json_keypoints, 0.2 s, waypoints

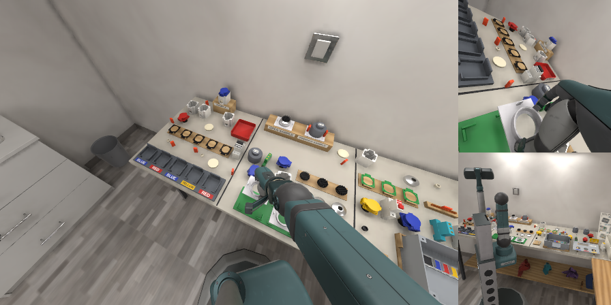R 111 423 113, 0 1 -100, 16 99 1, 36, tips 15 11 124, 15 81 125, 6 45 63. Base. Head 76 55. Camera -43 242 633, 14 56 -82, 97 -24 0
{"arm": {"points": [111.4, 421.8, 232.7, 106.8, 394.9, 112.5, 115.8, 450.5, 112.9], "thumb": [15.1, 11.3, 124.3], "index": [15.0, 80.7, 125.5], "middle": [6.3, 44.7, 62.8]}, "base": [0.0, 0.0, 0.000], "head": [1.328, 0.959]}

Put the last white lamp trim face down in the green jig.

{"arm": {"points": [95.7, 408.2, 192.6, 93.9, 387.5, 72.7, 98.9, 428.1, 72.5], "thumb": [16.0, 23.0, 123.5], "index": [15.9, 70.1, 124.6], "middle": [6.4, 44.7, 62.7]}}
